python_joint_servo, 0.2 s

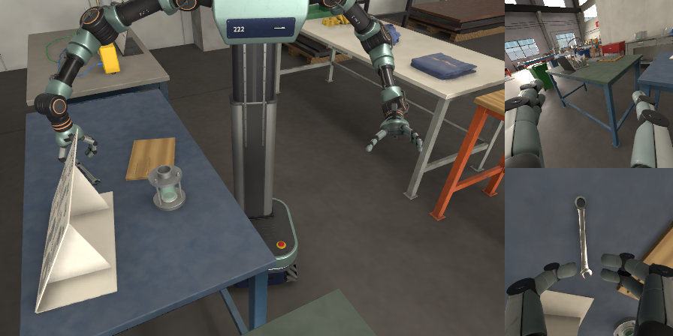R joints -28 70 67 87 -65 -156, 245 -655 71, -11 11 -99, -61 77 16, 30, tips 0 -24 130, 12 23 130, -12 23 131. L joints -31 47 95 3 30 110, 467 379 203, 91 -40 -7, -41 -87 -28, 126, tips 0 75 145, 12 -74 147, -12 -74 147. Torso joints 888. Base. Camera 1335 -159 808, -80 9 -60, 11 99 0
right.servo_j([-0.484, 1.227, 1.171, 1.518, -1.143, -2.724])
right.gripper.move(0.030)
right.move_thumb(0.000, -0.024, 0.130)
right.move_index(0.012, 0.023, 0.130)
right.move_middle(-0.012, 0.023, 0.131)
left.servo_j([-0.544, 0.819, 1.656, 0.052, 0.528, 1.924])
left.gripper.move(0.126)
left.move_thumb(0.000, 0.075, 0.145)
left.move_index(0.012, -0.074, 0.147)
left.move_middle(-0.012, -0.074, 0.147)
torso.move(0.888)
base.move(0.000, 0.000, 0.000)

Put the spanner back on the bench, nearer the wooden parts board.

finish()
